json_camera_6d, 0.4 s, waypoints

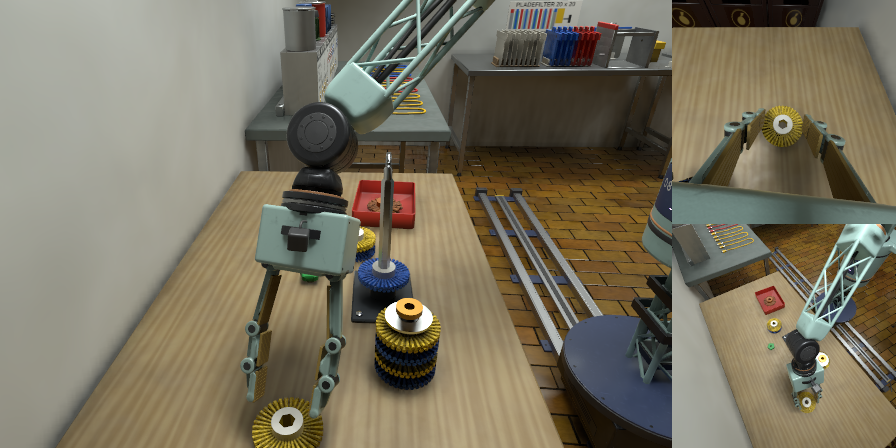R -65 221 595, -14 99 -3, -96 -13 26, 75. Camera 561, -2 -87 -49
{"arm": {"position": [-0.065, 0.221, 0.595], "rotation": [-0.257, -0.063, -0.964, -0.956, -0.132, 0.263], "gripper": 0.075}}

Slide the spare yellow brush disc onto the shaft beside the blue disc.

{"arm": {"position": [-0.067, 0.255, 0.607], "rotation": [-0.247, -0.068, -0.967, -0.960, -0.120, 0.253], "gripper": 0.075}}
